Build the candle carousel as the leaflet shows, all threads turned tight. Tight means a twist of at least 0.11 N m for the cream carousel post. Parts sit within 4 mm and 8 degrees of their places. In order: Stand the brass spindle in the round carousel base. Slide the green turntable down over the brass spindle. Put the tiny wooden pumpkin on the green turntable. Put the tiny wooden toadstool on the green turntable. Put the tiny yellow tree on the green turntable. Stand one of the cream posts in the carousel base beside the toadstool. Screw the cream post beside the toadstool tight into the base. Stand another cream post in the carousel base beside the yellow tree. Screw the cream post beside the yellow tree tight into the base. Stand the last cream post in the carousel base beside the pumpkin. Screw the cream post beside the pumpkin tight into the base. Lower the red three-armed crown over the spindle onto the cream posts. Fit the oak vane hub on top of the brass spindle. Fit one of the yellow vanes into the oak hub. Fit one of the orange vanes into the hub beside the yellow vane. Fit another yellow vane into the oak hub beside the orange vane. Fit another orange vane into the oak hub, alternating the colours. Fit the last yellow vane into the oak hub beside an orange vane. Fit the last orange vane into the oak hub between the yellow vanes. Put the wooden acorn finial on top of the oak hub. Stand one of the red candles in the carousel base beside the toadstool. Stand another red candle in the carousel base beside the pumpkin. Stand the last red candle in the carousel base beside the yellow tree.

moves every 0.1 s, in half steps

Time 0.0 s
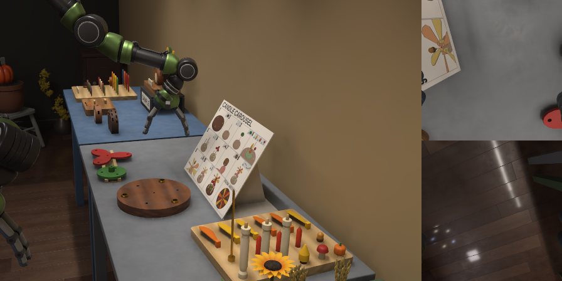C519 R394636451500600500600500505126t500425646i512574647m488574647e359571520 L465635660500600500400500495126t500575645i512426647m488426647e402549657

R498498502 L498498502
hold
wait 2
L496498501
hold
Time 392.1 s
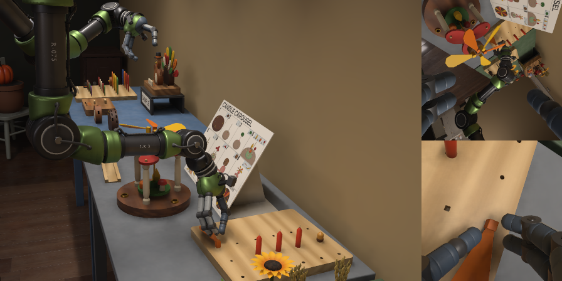C519 R509659526516585450437470429020t500481645i512518647m488518647e414588501 L445564664534562429583445492070t500544645i512457646m488457646e370564633

hold
R501512492502500499500
R506524484
R506530481
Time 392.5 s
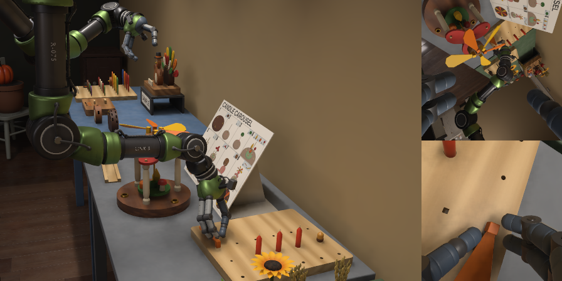C519 R509662525516585450436470429020t500481645i512518647m488518647e414588501 L445564664534562429583445492070t500544645i512457646m488457646e370564633

R506524484
R503516491
R501506494
hold
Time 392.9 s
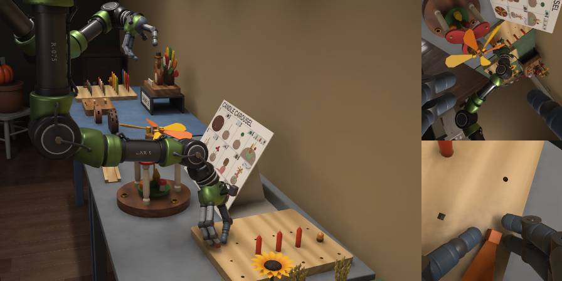C519 R510664523516585450436470429020t500481645i512518647m488518647e415588501 L445564664534562429583445492070t500544645i512457646m488457646e370564633

Rt500503501i500495500m500495500
Rt500504501m500494500
Rt500504500i500495500
Rt500506500i500494500m500495500
Rt500503499i500498499m500498499
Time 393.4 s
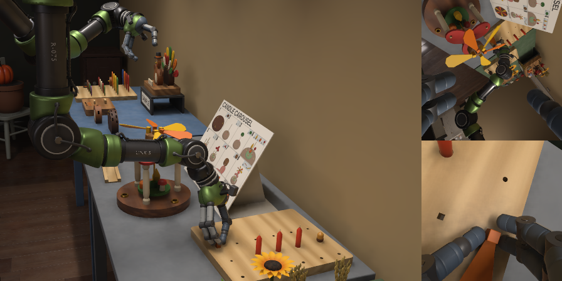C519 R510664523516585450436471429010t500486646i512513647m488512647e415588501 L445564664534562429583445492070t500544645i512457646m488457646e370564633

Rt500506498i500496498m500495498
Rt500508496i500495497m500493497
Rt500507497i500495498
Rt500505498
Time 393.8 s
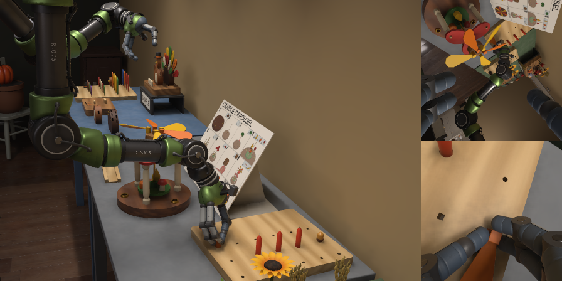C519 R510664523516585450436470429003t500489644i512508644m488511646e415588501 L445564664534562429583445492070t500544645i512457646m488457646e370564633

Ri500499500
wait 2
R499488498
R497478500
R497470500
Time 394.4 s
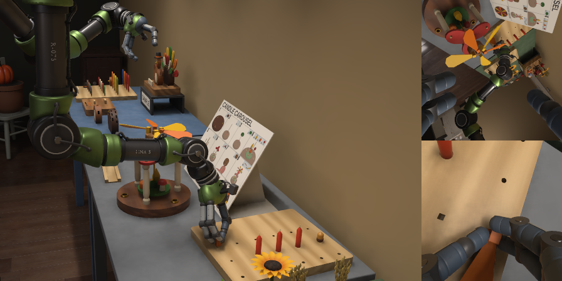C519 R510663523516585450436470429003t500489644i512507644m488511646e414588501 L445564664534562429583445492070t500544645i512457646m488457646e370564633

R498468501
R499466508500496500500
R500462517500488503500
R498452533499478506500
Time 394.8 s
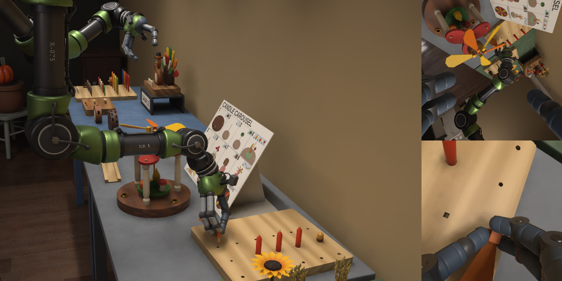C519 R510657525517585451438470427003t500489644i512507644m488511646e414588501 L445564664534562429583445492070t500544645i512457646m488457646e370564633

R500442546499468506500
R498430557499460506500
R497422563502456506500
R494418568502456506500
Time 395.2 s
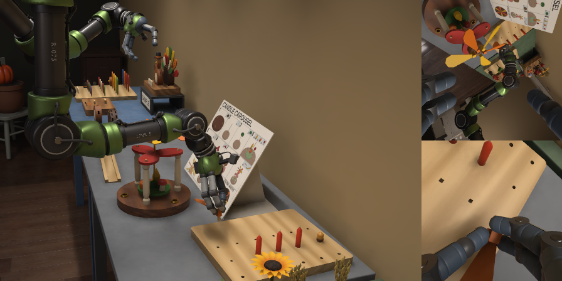C519 R510645534525586455458468415003t500489644i512507644m488511646e414588500 L445564664534562429583445492070t500544645i512457646m488457646e370564633

R492416569503456505500
R488414570505456507500
R483414570505454507500
R479414571506454505500
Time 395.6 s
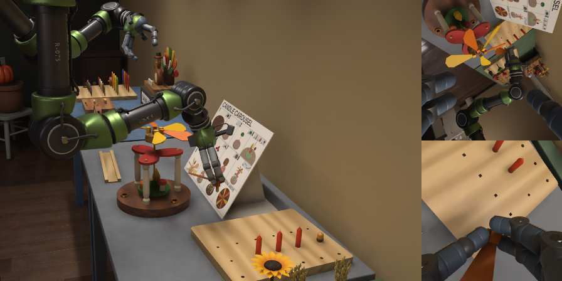C519 R508630548533588465484469406003t500489644i512507644m488511646e417589501 L445564664534562429583445492070t500544645i512457646m488457646e370564633

R473416570505456504500
R466418567505456504500
R463422565505456504500
R456430563503454505500
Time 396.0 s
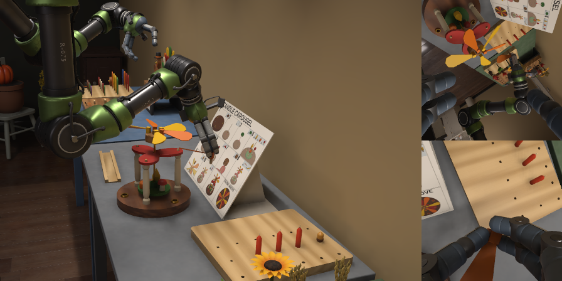C519 R503615561539589478511472405003t500489644i512507644m488511646e420589504 L445564664534562429583445492070t500544645i512457646m488457646e370564633

R452436560502454503500
R446442559502456503500t500504499m500492497
R442450557502456503500
R440458557501456502500
